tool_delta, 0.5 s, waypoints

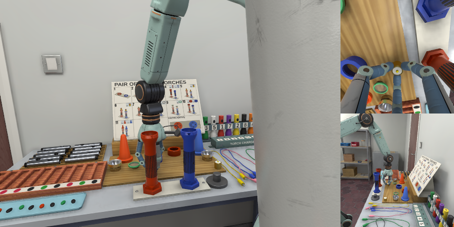R -68 306 653, 0 100 0, -55 0 -83, 21, tips 0 -17 146, 15 9 147, -18 10 146. Base. Camera 351, -1 19 98, 100 3 0

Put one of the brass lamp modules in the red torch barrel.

R505507390500500500485t500506497i490494495m510495496 B500500500
